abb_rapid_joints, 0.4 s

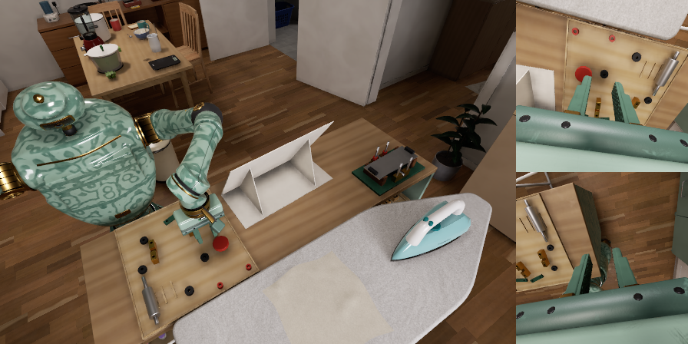R joints 148 33 -114 75 -101 129 -8, 531 -235 329, 0 0 -100, 0 -100 0, 31. L joints 132 30 -111 69 -103 116 -4, 597 232 226, 0 0 -100, 0 -100 0, 32. Torso joints 240. Base. Camera 1047 182 889, -62 31 -72, 50 86 -6
T_ROB_R: MoveAbsJ [147.9,32.7,-113.8,75.1,-101.3,129.3,-8.4], vmax, fine, tool0;
T_ROB_R: g_MoveTo 31.4;
T_ROB_L: MoveAbsJ [132.0,30.2,-111.1,68.9,-103.1,116.0,-3.5], vmax, fine, tool0;
T_ROB_L: g_MoveTo 31.7;
Set_torso [239.5];
Set_base [0.0,0.0,0.0];

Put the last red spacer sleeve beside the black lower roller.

T_ROB_L: MoveAbsJ [119.9,23.5,-109.7,57.6,-103.8,105.9,-1.9], vmax, fine, tool0;
Set_base [0.2,0.0,0.0];
